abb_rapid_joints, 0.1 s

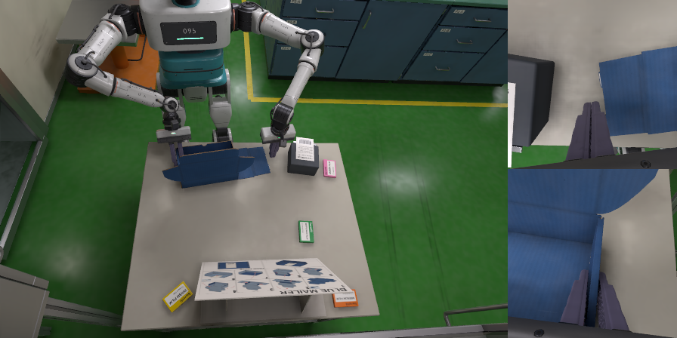R joints 96 25 -126 114 32 -65 112, 533 -103 821, 68 2 -73, 4 -100 1, 14. L joints 101 44 -117 84 -80 71 -141, 523 288 840, 0 0 -100, 4 -100 0, 0. Torso joints 332. Base. Camera 1166 -17 1885, -48 17 -86, 19 98 9
T_ROB_R: MoveAbsJ [96.2,25.4,-126.0,114.2,32.5,-65.3,111.5], vmax, fine, tool0;
T_ROB_R: g_MoveTo 14.0;
T_ROB_L: MoveAbsJ [100.8,44.0,-117.2,84.5,-80.1,71.4,-140.9], vmax, fine, tool0;
T_ROB_L: g_MoveTo 0.0;
Set_torso [332.3];
Set_base [0.0,0.0,0.0];

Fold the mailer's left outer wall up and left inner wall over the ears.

T_ROB_R: MoveAbsJ [96.0,25.3,-126.1,114.1,32.3,-65.3,111.7], vmax, fine, tool0;
T_ROB_R: g_MoveTo 9.0;
T_ROB_L: MoveAbsJ [99.3,42.3,-118.5,83.0,-79.6,69.2,-141.5], vmax, fine, tool0;
T_ROB_L: g_MoveTo 5.0;
